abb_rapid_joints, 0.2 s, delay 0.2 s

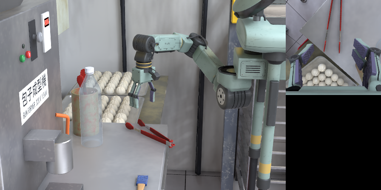R joints 68 110 -67 122 -62 99 -78, 590 -9 135, 1 -2 -100, 66 75 -1, 89. Torso joints 580. Camera 405 1840 763, 10 -95 -31, -100 -10 0
MoveAbsJ [67.5,109.7,-66.7,121.5,-62.1,98.7,-78.5], vmax, fine, tool0;
g_MoveTo 89.0;
Set_torso [580.4];

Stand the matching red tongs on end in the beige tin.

MoveAbsJ [68.8,107.3,-73.6,125.2,-68.1,93.0,-73.7], vmax, fine, tool0;
g_MoveTo 84.0;
